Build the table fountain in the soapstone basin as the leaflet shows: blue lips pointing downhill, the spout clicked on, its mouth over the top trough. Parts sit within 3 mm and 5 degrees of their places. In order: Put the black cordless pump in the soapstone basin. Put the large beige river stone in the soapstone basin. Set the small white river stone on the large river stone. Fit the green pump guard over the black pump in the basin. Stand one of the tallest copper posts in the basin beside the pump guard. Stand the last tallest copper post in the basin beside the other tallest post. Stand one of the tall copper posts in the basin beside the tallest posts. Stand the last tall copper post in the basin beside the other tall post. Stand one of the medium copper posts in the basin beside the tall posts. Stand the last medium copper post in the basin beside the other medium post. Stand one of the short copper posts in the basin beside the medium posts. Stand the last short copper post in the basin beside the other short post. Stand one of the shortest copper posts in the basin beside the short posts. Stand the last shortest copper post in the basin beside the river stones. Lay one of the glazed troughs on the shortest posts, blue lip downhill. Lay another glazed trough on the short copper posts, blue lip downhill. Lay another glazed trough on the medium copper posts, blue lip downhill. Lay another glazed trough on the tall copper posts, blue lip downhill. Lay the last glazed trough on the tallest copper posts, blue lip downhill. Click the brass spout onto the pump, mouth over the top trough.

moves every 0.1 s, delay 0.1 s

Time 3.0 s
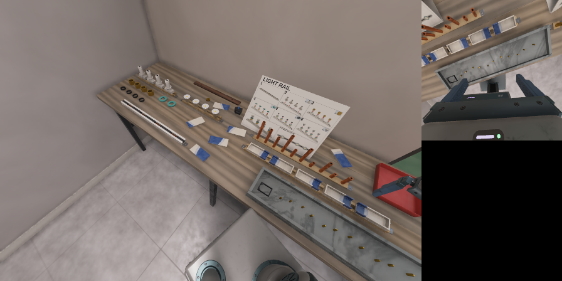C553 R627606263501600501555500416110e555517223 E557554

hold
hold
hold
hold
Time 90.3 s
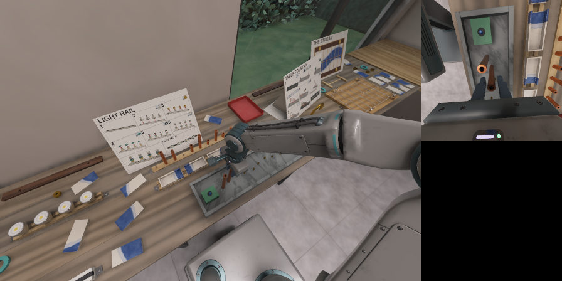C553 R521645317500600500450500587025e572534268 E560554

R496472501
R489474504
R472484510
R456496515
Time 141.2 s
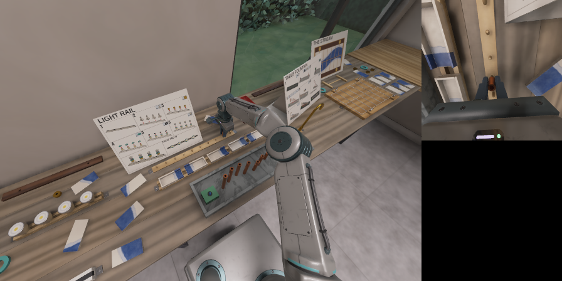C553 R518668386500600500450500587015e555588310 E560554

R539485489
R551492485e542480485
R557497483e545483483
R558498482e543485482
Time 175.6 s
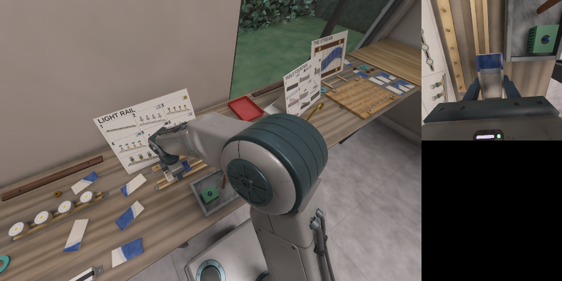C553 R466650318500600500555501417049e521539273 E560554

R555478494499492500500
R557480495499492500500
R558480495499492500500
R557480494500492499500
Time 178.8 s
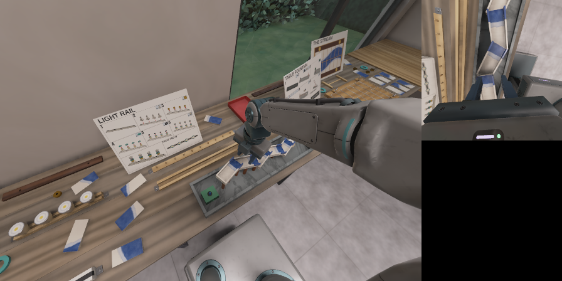C553 R535625323499600500570501429038e552522249 E560554

R529497516
R516498508
R505499502500501499500
hold
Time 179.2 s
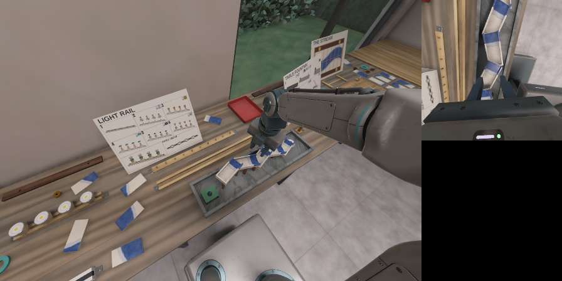C553 R545623329499600500568501427038e555523253 E560554

R499500500500500500500
hold
hold
B501500500
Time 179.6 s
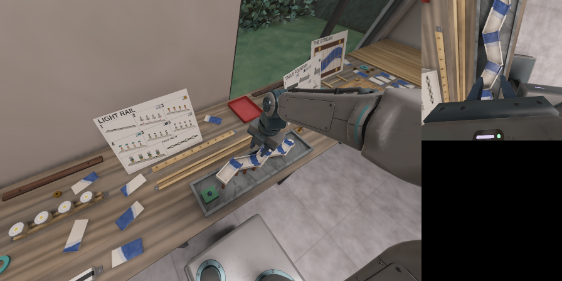C553 R545623329499600500568501427038e555523253 E560554

B508500500
B522500500
B538500499
B551500499
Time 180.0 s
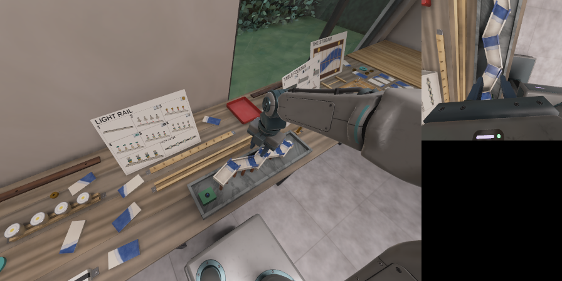C553 R545623329499600500568501427038e554523252 E560554

B557500499
B558500499
B553500499
B544500499
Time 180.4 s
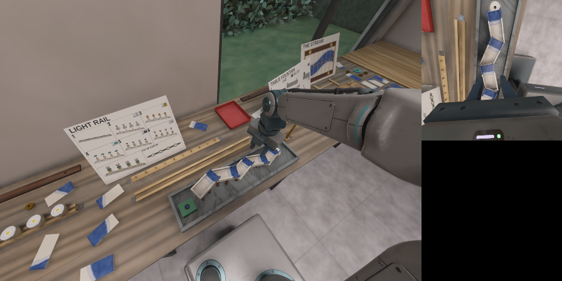C553 R545623329499600500568501427038e555523253 E560554

B530500500
B513500500
hold
hold
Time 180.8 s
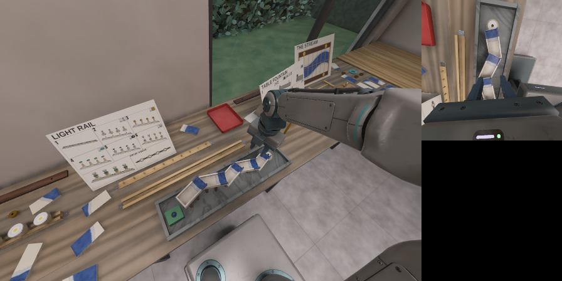C553 R545623329499600500568501427038e555523253 E560554

hold
hold
hold
hold
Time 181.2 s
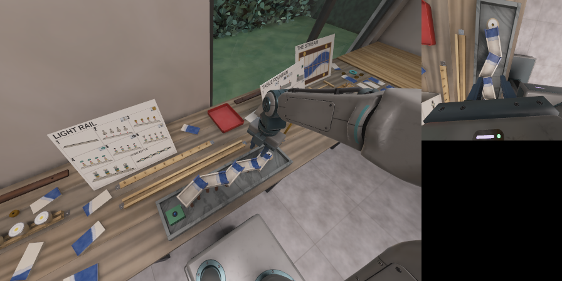C553 R545623329499600500568501427038e555523253 E560554

hold
R511500509500501500500
R522500520500502500500
R534501531500504500500
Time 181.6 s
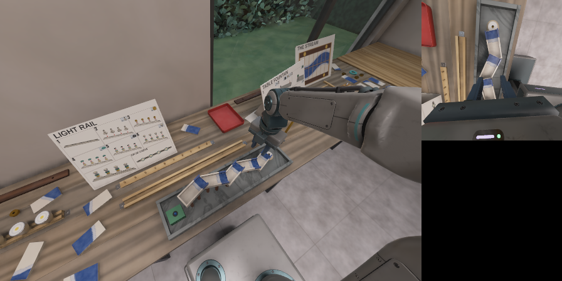C553 R548623332499600500567501426038e556524254 E560554

R541501537500505500500
R545500539500505500500
R547501541500505500500
R547501542500505501500
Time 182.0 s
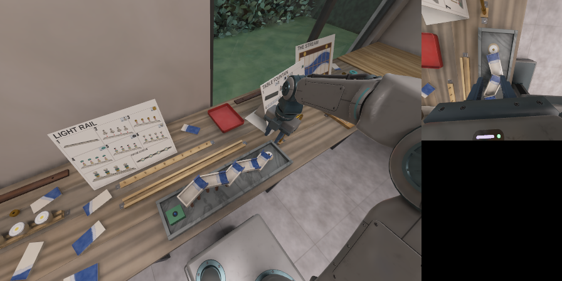C553 R567623349499600500561501421038e565532268 E560554

R547501542500505500500
R546501541500505500500
R545501540500505500500
R544501539500505500500
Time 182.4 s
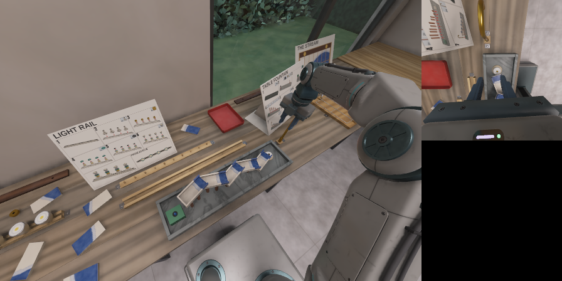C553 R584623365498600499556501417038e571542280 E560554

R539500536500505500500
R529500528
R520500519501502499500
R510500509
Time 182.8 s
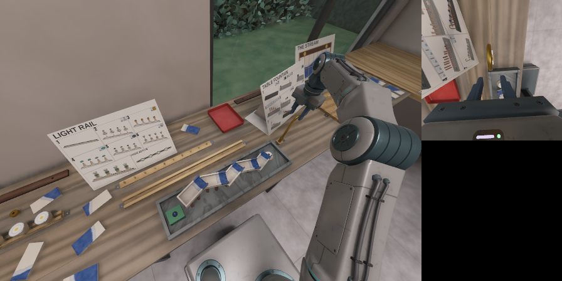C553 R599623378497600499551500414038e578561293 E560554

hold
R500499500500500500500
hold
hold
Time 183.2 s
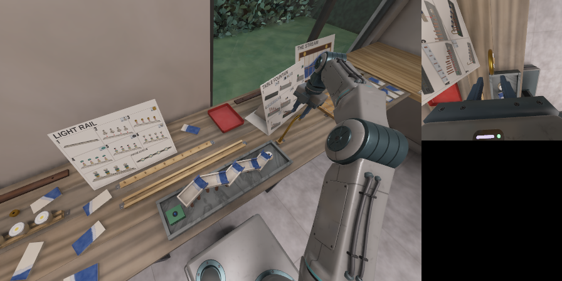C553 R601623380497600499550501414038e579565296 E560554

R499509499500500501500
R500519499500500502500
R500525499
R500525499
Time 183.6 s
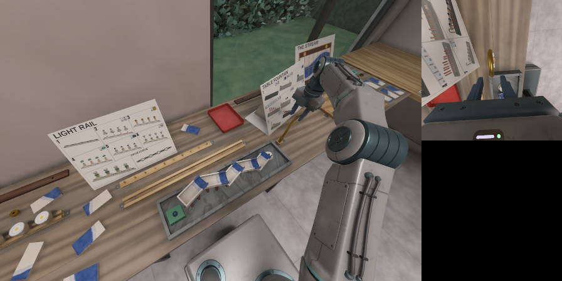C553 R600630379496600499551501414038e580566296 E560554

R499525499
R499525499
R499522500
R499517499
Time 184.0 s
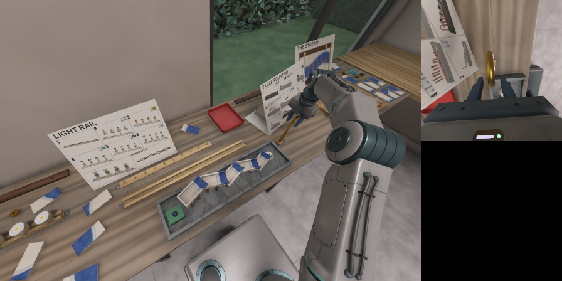C553 R600639379496600499550501414038e580567296 E560554

R499510499
R500504500500500500462
hold
hold
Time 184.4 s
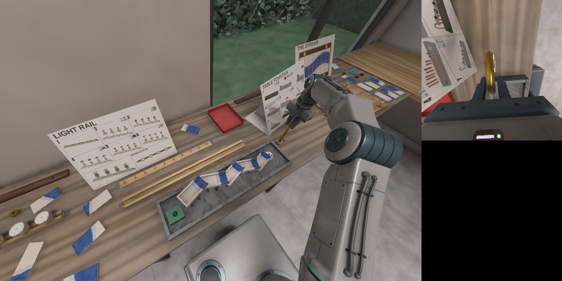C553 R600643379496600499550501414011e581568297 E560554

hold
R500498500
R500488500
R499477499
R493468493
R484468485
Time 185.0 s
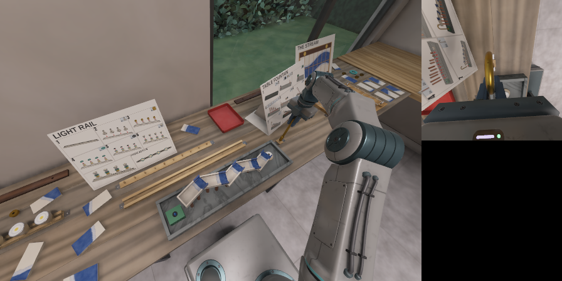C553 R600638379496600499550501414011e580567296 E560554

R472469474
R463471466
R457472462
R456472461
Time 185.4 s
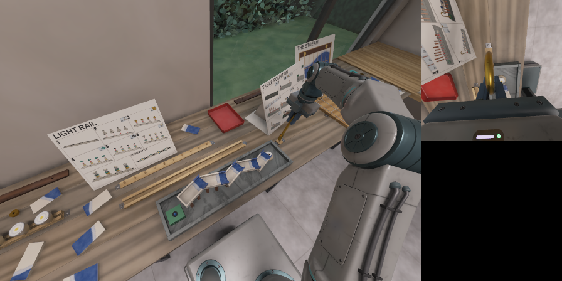C553 R589626369496600499551501414011e575550286 E560554

R457473460499501501500
R457473460
R457473460
R456473461
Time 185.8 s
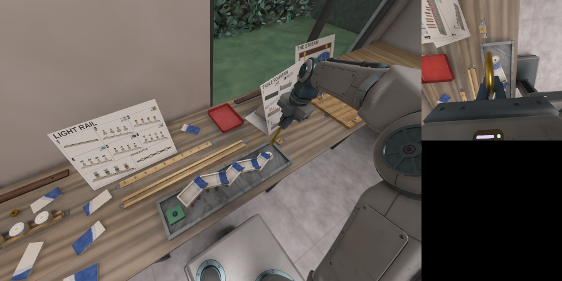C553 R571615353495600499550502413011e565533270 E560554

R456473461
R457473461
R457473461
R458474463
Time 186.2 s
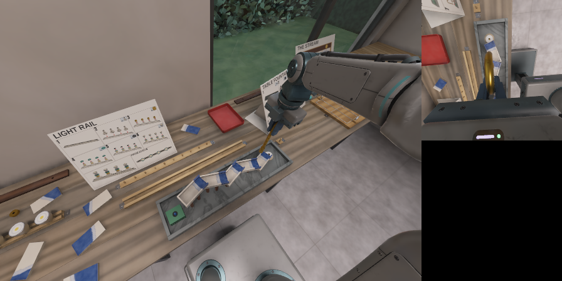C553 R550603334496600499550501413011e555522248 E560554

R465478469
R474484476
R485491487
hold
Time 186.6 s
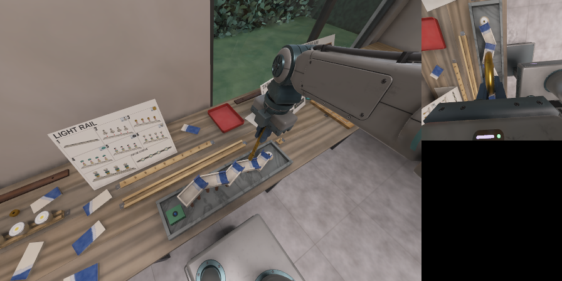C553 R538595322496600499550501413011e551519239 E560554

hold
hold
R500499499501500500500
hold
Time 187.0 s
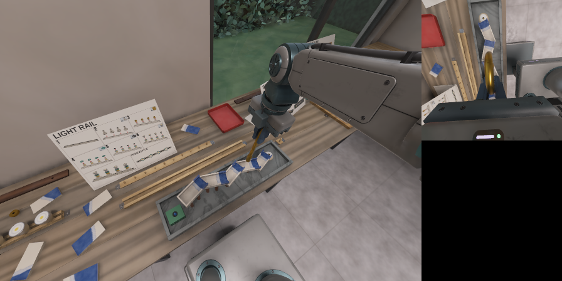C553 R537595321495600498550501413011e550519238 E560554

B496500500
B487500500
R500500500 B473500500
B459500501
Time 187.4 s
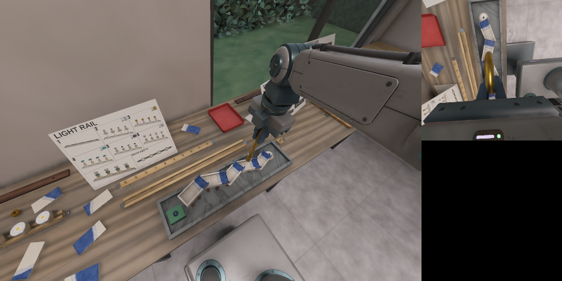C553 R536595321495600499550501413011e550519237 E560554

B447500501
B440500501
R499499499 B437500501
B439500501
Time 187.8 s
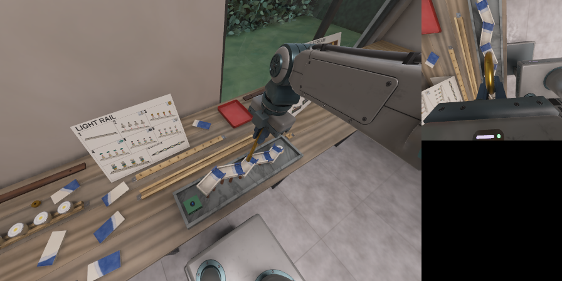C553 R537595321495600499550502413011e547519235 E560554

B444500501
B452500500
B463500500
B478500500
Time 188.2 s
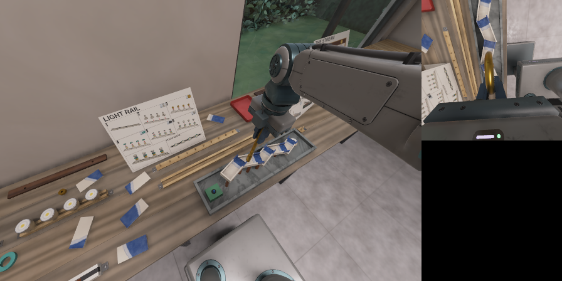C553 R537595321496600499550501413011e549518236 E560554

hold
hold
hold
hold
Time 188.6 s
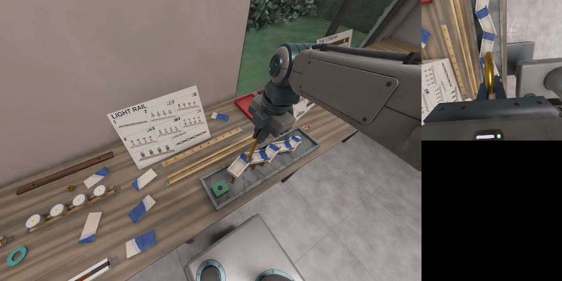C553 R537595321495600499550501413011e550519237 E560554

hold
hold
hold
hold
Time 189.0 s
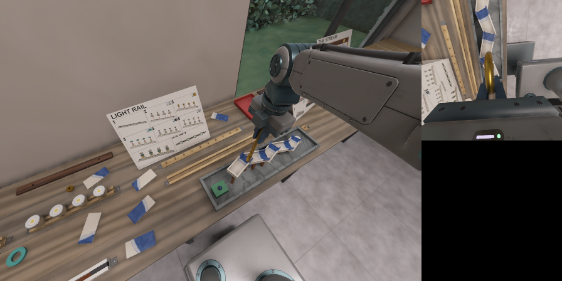C553 R537595321495600499550502413011e550519237 E560554

R492492495
R481485489500500499500
R467486481501500498500
R457494475501500497500
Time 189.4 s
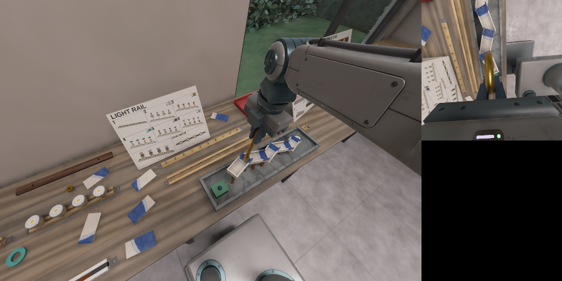C553 R531591318496600499550501413011e549518235 E560554

R458512476
R465529480500500498500
R477541487
R486545492
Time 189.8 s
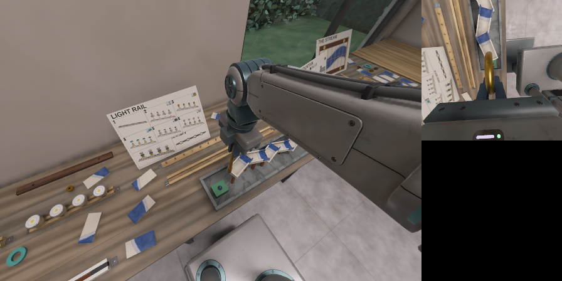C553 R515598309500600500550500413011e546517230 E560554

R493546495
R497544497
R499536499
R500525500
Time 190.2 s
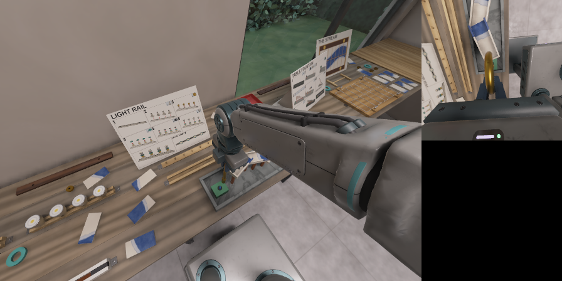C553 R513617307500600500550500413011e546518236 E560554

R500512500
R500504499
hold
R500499500
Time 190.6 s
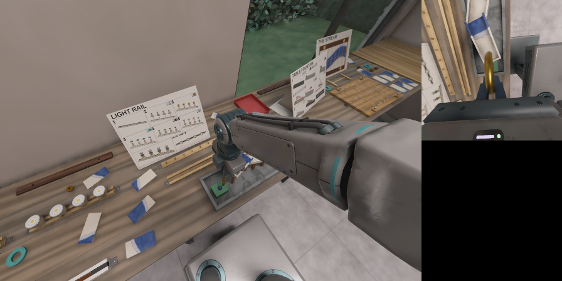C553 R513622307500600500550500413011e546519240 E560554

hold
hold
R496504497
R493508495
R493511496
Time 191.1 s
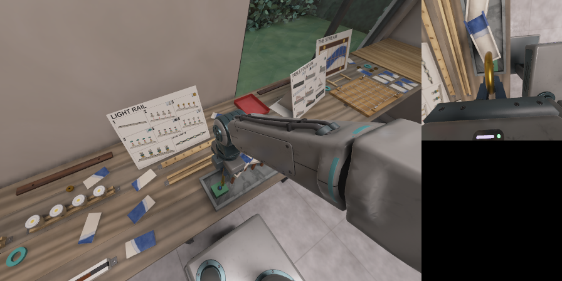C553 R512623306500600500550500413011e546519240 E560554

R496512497
R498512499
R499511500
R500512500
